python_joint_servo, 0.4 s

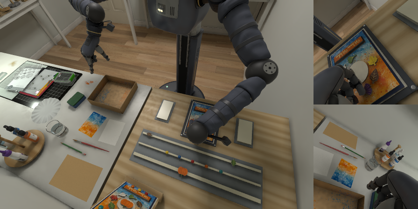R joints 78 53 -80 129 49 -86 75, 481 -166 242, 0 0 -100, 100 0 0, 65, tips 15 -8 124, 15 99 126, 6 44 74, -10 40 66, -21 39 59. L joints 44 52 -60 75 83 -100 -145, 439 387 13, 13 4 -99, 95 28 13, 15, tips 17 -26 107, 17 -68 109, 7 -43 74, -10 -40 66, -21 -39 60. Torso joints 717. Base. Camera 726 445 705, -39 -41 -83, -60 79 -11
right.servo_j([1.358, 0.923, -1.390, 2.259, 0.856, -1.493, 1.315])
right.gripper.move(0.065)
right.move_thumb(0.015, -0.008, 0.124)
right.move_index(0.015, 0.099, 0.126)
right.move_middle(0.006, 0.044, 0.074)
right.move_ring(-0.010, 0.040, 0.066)
right.move_little(-0.021, 0.039, 0.059)
left.servo_j([0.769, 0.903, -1.040, 1.311, 1.440, -1.748, -2.536])
left.gripper.move(0.015)
left.move_thumb(0.017, -0.026, 0.107)
left.move_index(0.017, -0.068, 0.109)
left.move_middle(0.007, -0.043, 0.074)
left.move_ring(-0.010, -0.040, 0.066)
left.move_little(-0.021, -0.039, 0.060)
torso.move(0.717)
base.move(0.000, 0.000, 0.000)

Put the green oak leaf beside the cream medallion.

right.servo_j([1.359, 0.920, -1.391, 2.258, 0.856, -1.494, 1.315])
right.move_index(0.015, 0.103, 0.124)
right.move_ring(-0.010, 0.040, 0.065)
left.servo_j([0.759, 0.946, -0.959, 1.210, 1.545, -1.736, -2.448])
left.move_thumb(0.017, -0.025, 0.107)
left.move_index(0.017, -0.068, 0.108)
left.move_middle(0.007, -0.044, 0.074)
left.move_ring(-0.010, -0.041, 0.066)
